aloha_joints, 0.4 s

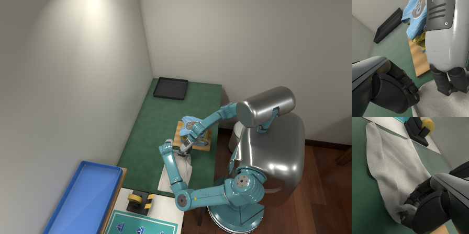R joints 44 21 -62 105 34 -67 13, 434 9 14, -1 -1 -100, 60 80 -1, 11, tips 16 38 121, 21 62 123, 4 67 123. L joints 57 22 -57 85 60 -63 -16, 531 40 45, 0 1 -100, -45 89 2, 0, tips 16 -42 122, 20 -56 124, 4 -56 124. Torso joints 283. Base. Camera 198 575 1195, 28 -55 -78, -92 -40 -5
[0.989, 0.385, -0.996, 1.484, 1.042, -1.103, -0.281, 0.00, 0.016, -0.042, 0.122, 0.020, -0.056, 0.124, 0.004, -0.056, 0.124, 0.770, 0.369, -1.085, 1.831, 0.592, -1.163, 0.233, 0.12, 0.016, 0.038, 0.121, 0.021, 0.062, 0.123, 0.004, 0.067, 0.123, 0.283, 0.000, 0.000, 0.000]

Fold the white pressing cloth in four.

[0.989, 0.384, -0.996, 1.483, 1.043, -1.103, -0.282, 0.00, 0.017, -0.052, 0.118, 0.020, -0.048, 0.121, 0.005, -0.053, 0.123, 0.767, 0.363, -1.088, 1.815, 0.588, -1.151, 0.228, 0.00, 0.017, 0.044, 0.119, 0.021, 0.056, 0.123, 0.004, 0.060, 0.123, 0.283, 0.000, 0.000, 0.000]
